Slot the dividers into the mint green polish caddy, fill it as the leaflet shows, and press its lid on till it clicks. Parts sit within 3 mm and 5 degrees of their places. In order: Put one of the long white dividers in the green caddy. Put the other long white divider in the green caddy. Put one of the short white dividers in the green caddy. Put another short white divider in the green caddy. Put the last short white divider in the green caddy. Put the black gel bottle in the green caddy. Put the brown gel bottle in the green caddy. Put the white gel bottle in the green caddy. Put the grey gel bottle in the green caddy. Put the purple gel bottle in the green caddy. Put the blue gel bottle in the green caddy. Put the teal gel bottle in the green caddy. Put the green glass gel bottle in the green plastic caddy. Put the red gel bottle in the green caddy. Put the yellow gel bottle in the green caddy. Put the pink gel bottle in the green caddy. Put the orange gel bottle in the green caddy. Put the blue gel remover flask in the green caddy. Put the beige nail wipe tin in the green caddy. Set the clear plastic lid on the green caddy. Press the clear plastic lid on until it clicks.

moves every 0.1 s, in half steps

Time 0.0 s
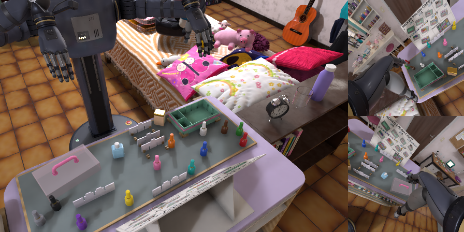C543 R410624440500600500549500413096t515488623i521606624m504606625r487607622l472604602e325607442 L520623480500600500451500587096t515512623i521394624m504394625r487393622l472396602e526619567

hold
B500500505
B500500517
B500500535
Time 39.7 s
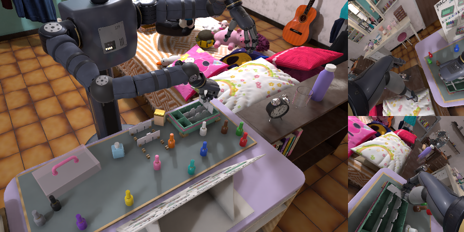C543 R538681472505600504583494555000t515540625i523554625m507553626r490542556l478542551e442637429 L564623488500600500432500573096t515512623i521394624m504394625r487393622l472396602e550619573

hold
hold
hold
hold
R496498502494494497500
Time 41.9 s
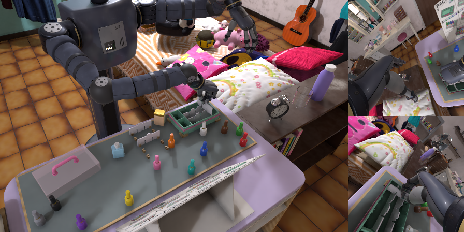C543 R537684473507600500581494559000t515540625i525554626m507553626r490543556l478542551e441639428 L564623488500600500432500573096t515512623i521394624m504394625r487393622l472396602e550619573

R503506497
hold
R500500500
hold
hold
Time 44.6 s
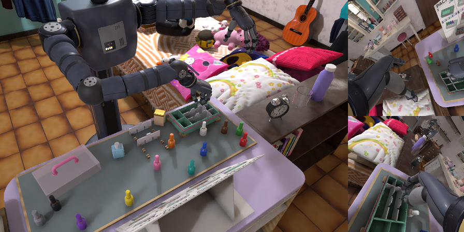C543 R530680467505600501592495539010t516534625i524560625m507559625r490541563l478540557e435634421 L564623488500600500432500573096t515512623i521394624m504394625r487393622l472396602e550619573

R453490468499536501500r500500502
R453492468500536503500r500500502l501500501
R452494467500536503500l501500501
R452498467500536503500r500499501
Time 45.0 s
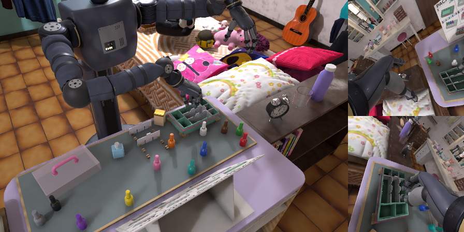C543 R519678459504600499600496509010t516534625i524559625m507559625r490541565l479539559e425632415 L564623488500600500432500573096t515512623i521394624m504394625r487393622l472396602e550619573

R452498467501536501500r500499501
R454498467501536501500
R454498467500536503500e468494485
R453500468500536503500e470492486
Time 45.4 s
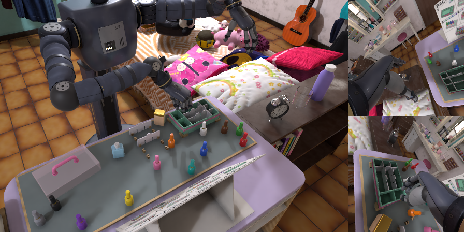C543 R508677452503600499598497481010t516534625i524559625m507559625r490540566l479539559e417632411 L564623488500600500432500573096t515512623i521394624m504394625r487393622l472396602e550619573

R452500467500534503500
R452500467500534503500
R453500466501536501500
R453502468501536501500
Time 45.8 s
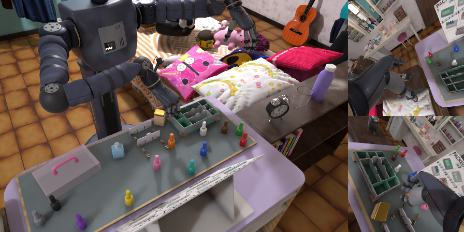C543 R498677445502600499590498456010t516534625i524559625m507559625r490540566l479539559e409632408 L564623488500600500432500573096t515512623i521394624m504394625r487393622l472396602e550619573

R453500468500536503500
R454500467500536503500
R453502466500536503500e474494493
R452502467501534501500
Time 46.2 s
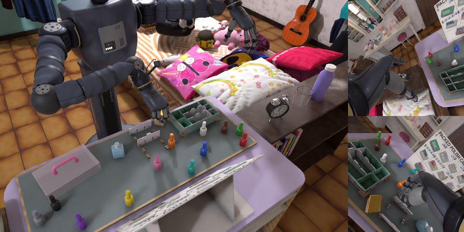C543 R487678437501600500574499433010t516534625i524559625m507559625r490540566l479539559e403632407 L564623488500600500432500573096t515512623i521394624m504394625r487393622l472396602e550619573

R452504467501534501500
R454508467501536501500
R460510472499532501500
R475506483499520501500
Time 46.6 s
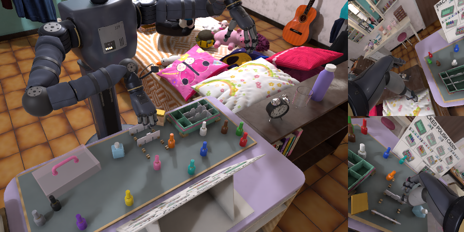C543 R479679431500600500558500418010t516534625i524559625m507559625r490540566l479539559e397633406 L564623488500600500432500573096t515512623i521394624m504394625r487393622l472396602e550619573

hold
R500500500
hold
hold
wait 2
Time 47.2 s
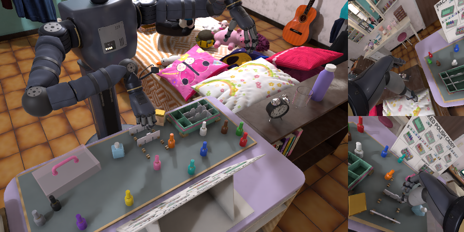C543 R478679431500600500555500416010t516534625i524559625m507559625r490540566l479539559e397633406 L564623488500600500432500573096t515512623i521394624m504394625r487393622l472396602e550619573

R501526499m499501500
R501550499e497520503
R501558499e497522503
R501552499
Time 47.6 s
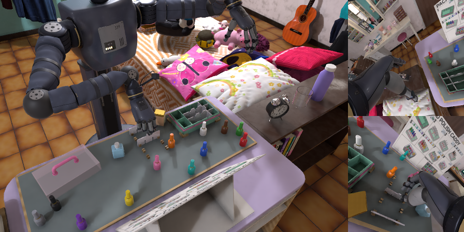C543 R478688430500600500555500416011t516534625i524559625m506560625r490540566l479539559e397637406 L564623488500600500432500573096t515512623i521394624m504394625r487393622l472396602e550619573

R499540501
R499524501
R500512500
hold
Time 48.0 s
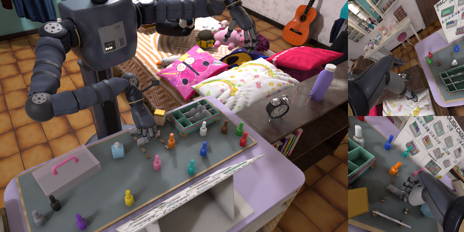C543 R478694430500600500555500417011t516534625i524559625m506560625r490540566l479539559e396640407 L564623488500600500432500573096t515512623i521394624m504394625r487393622l472396602e550619573

hold
hold
Rt499506499i500495500m500496500
hold
Rt500506500i500495500m500496500
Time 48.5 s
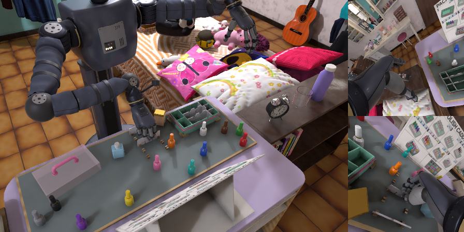C543 R478694430500600500555500417002t515539624i524556626m506557625r490540566l479539559e396640407 L564623488500600500432500573096t515512623i521394624m504394625r487393622l472396602e550619573

Rt500504500i500494500m500496500
Rt500499500i499499500m500496500
Rm500495500
Rt501506498i499496498m500500499
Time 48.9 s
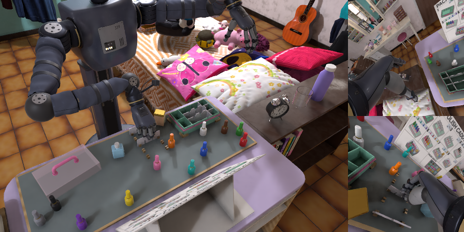C543 R478694430500600500555500417002t515537625i523554626m506553626r490540566l479539559e396640407 L564623488500600500432500573096t515512623i521394624m504394625r487393622l472396602e550619573

Rt501512497i499494498m500499499r500500498l500500499
Rt501513496i499493498m500499498r500500497l500500497
Rt501511497m500497498
R500492500r500500497
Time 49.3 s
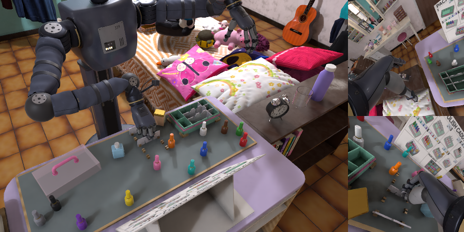C543 R478694430500600500555500416000t515540625i524553626m506555625r490540563l479540556e396640407 L564623488500600500432500573096t515512623i521394624m504394625r487393622l472396602e550619573

R500478500r500500497l501501498
R501462501500492500500m500497499l501501498
R504450504500482500500r500500497l501501498
R510446509500474500500l500500498
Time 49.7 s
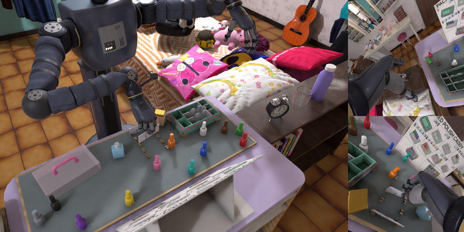C543 R479685431500600500562500422000t515540625i524553626m507555625r490540560l479541554e395636406 L564623488500600500432500573096t515512623i521394624m504394625r487393622l472396602e550619573

R521450516499468499500r500501497l500500498e500466494
R531460522499464499500
R538470526500464500500r500501498l500501498
R541476529500466500500
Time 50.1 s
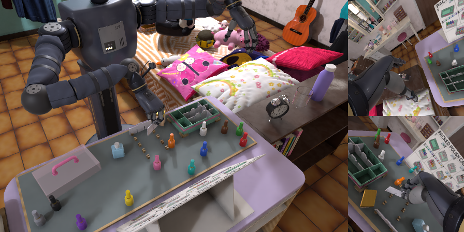C543 R486677436500600499580499441000t515540625i524553626m507555625r490541557l479541552e397631405 L564623488500600500432500573096t515512623i521394624m504394625r487393622l472396602e550619573

R544482532500466497500
R546488533500464497500t502510497r499501499
R546490533500464497500
R546492533500466497500e532490507
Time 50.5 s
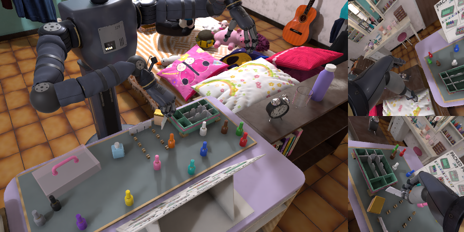C543 R496674443502600499593498464000t515540625i524553626m507555625r490542556l478541551e404630406 L564623488500600500432500573096t515512623i521394624m504394625r487393622l472396602e550619573

R546496533500466497500
R546498533499464499500
R546498533500464500500
R546498533501466499500
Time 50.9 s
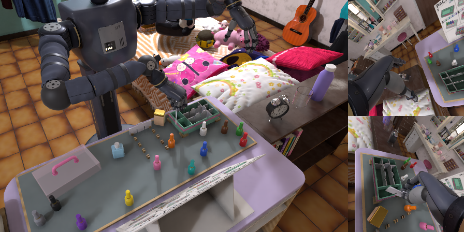C543 R506674450503600499600497490000t515540625i524553626m507555625r490542556l478541551e412629409 L564623488500600500432500573096t515512623i521394624m504394625r487393622l472396602e550619573

R546500533500466497500
R546502533500466497500
R546502533501466499500
R546502533501464499500
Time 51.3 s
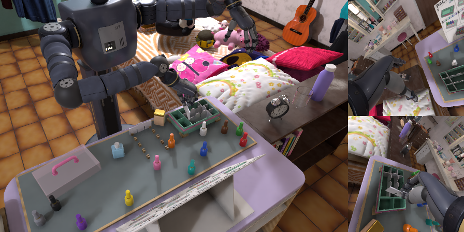C543 R517674458504600501599496517000t515540625i524553626m507555625r490542556l478541551e420630412 L564623488500600500432500573096t515512623i521394624m504394625r487393622l472396602e550619573

R546504533501464496500
R544508532501466496500
R543512530501466499500
R540520528501466499500e541514529
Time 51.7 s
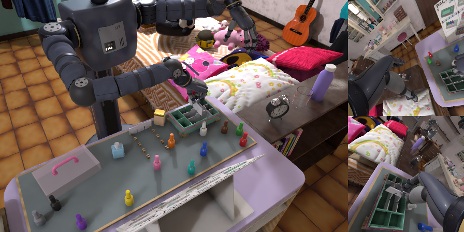C543 R526676465505600503591495542000t515540625i524553626m507555625r490542556l478541551e430632418 L564623488500600500432500573096t515512623i521394624m504394625r487393622l472396602e550619573

R532530524500466497500
R522528514500474497500
hold
hold
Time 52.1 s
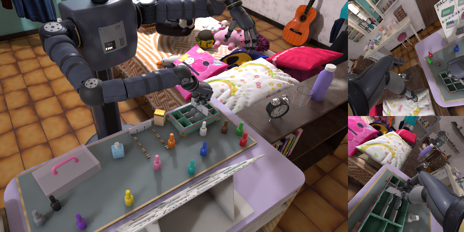C543 R530681467505600504583494555000t515540625i524553626m507555625r490542556l478541551e435636422 L564623488500600500432500573096t515512623i521394624m504394625r487393622l472396602e550619573

R497498500t503510497i498493498m499495498r500501499
hold
hold
hold
hold
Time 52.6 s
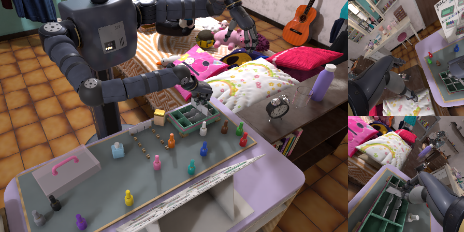C543 R530681467506600504583493555000t515540625i524552626m506555625r490543556l478542551e435636422 L564623488500600500432500573096t515512623i521394624m504394625r487393622l472396602e550619573

hold
R497500500497510500500
R496500502494520500500
hold
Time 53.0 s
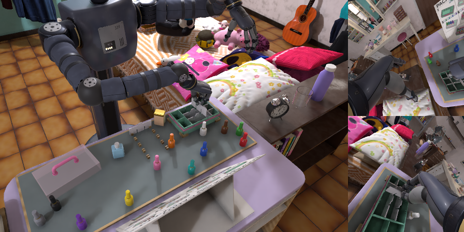C543 R530681468506600501588495548000t515540625i524552626m506555625r490543556l478542551e434635421 L564623488500600500432500573096t515512623i521394624m504394625r487393622l472396602e550619573

R499500501497506500500
R500500500500502500500
hold
hold
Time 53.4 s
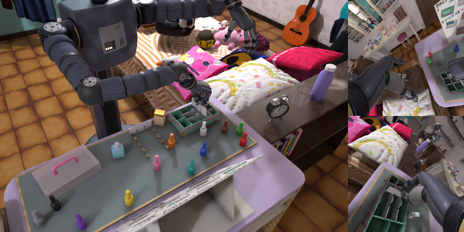C543 R530681468506600501588495546000t515540625i524552626m506555625r490543556l478542551e434634421 L564623488500600500432500573096t515512623i521394624m504394625r487393622l472396602e550619573

hold
R497502503496500499500
R499506504494500497500
R499506504
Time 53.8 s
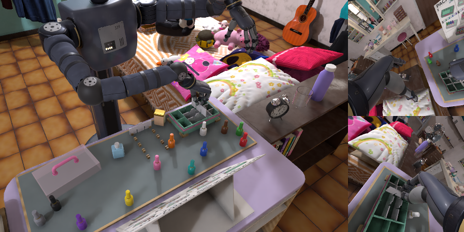C543 R530682468507600498588495547000t515540625i524552626m506555625r490543556l478542551e434634421 L564623488500600500432500573096t515512623i521394624m504394625r487393622l472396602e550619573

R499506501499500499500
R497504503
R497502503
R500504500504500504500
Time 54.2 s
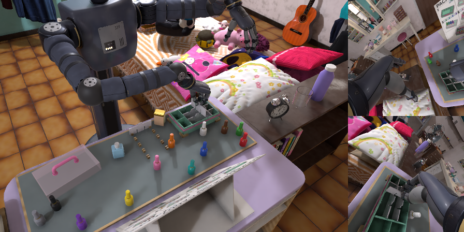C543 R529682468507600498588495547000t515540625i524552626m506555625r490543556l478542551e434634421 L564623488500600500432500573096t515512623i521394624m504394625r487393622l472396602e550619573

R501506496510500507500
R503508494510498507500i498493497m500497498
R504510493509500505500
R503506497
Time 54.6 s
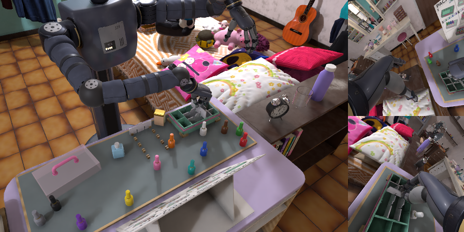C543 R530684467503600504588496546000t515540625i524552626m506555625r490543556l478542551e435637422 L564623488500600500432500573096t515512623i521394624m504394625r487393622l472396602e550619573

hold
hold
R500514500
R500528500e499510501
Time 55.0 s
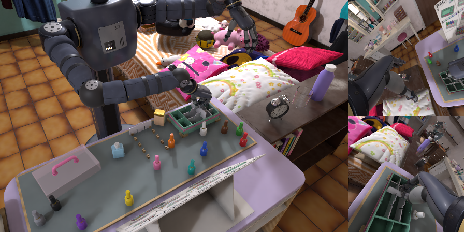C543 R530687468502600505589496546000t515540625i524552626m506555625r490543556l478542551e435638422 L564623488500600500432500573096t515512623i521394624m504394625r487393622l472396602e550619573

R500532500e500510503
R500528500
R500522500
R500514500
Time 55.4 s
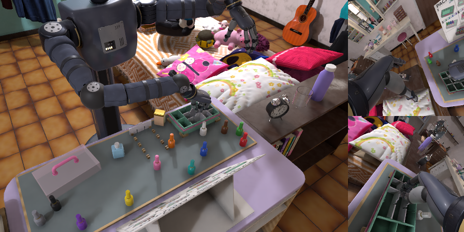C543 R530692467502600505589496546000t515540625i524552626m506555625r490543556l478542551e435640423 L564623488500600500432500573096t515512623i521394624m504394625r487393622l472396602e550619573

R499506499
hold
hold
hold
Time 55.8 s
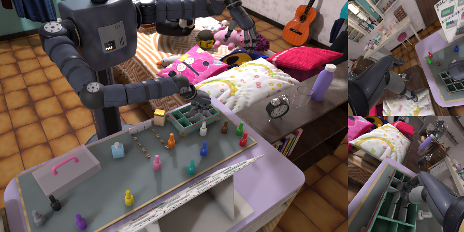C543 R530692467502600505589495546000t515540625i524552626m506555625r490543556l478542551e435641423 L564623488500600500432500573096t515512623i521394624m504394625r487393622l472396602e550619573

R500500500t501505499i499496499m500499500
Rt500499500i500499500m500499500
R500498500t500498500i500501500m500501500
Rt500497500i500504500m500503500
R500500500t500497500m500505500
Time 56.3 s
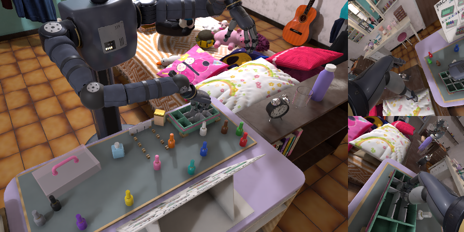C543 R530692467502600505589496546003t515537625i524554626m506556625r490543556l478542551e435640423 L564623488500600500432500573096t515512623i521394624m504394625r487393622l472396602e550619573

R500496500t500496500i500506500m500506500r500499502l500499502
R500476500t500497499i500504499m500505500r500498506l501497503
R499456499500502500500r500499505l500498505
R487448496500512500500m500500501r500499503l500499503
